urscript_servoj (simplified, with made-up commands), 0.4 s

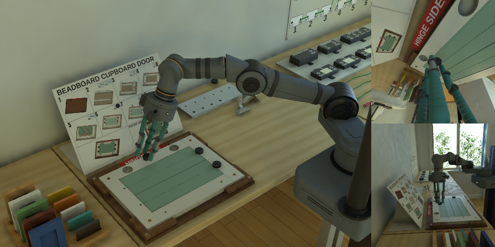R joints 25 -74 67 27 -8 81 34, 548 432 873, 2 39 -92, -21 -90 -39, 35. Torso joints 665. Base. Camera -551 1122 1906, 64 -50 -58, -62 -79 0
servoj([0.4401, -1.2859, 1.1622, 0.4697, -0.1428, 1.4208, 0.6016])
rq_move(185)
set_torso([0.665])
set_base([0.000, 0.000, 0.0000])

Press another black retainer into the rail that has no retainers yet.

servoj([0.1885, -1.0984, 1.2471, 0.3773, -0.0195, 1.3880, 0.3754])
rq_move(193)
set_torso([0.672])
set_base([0.000, 0.000, -0.0001])
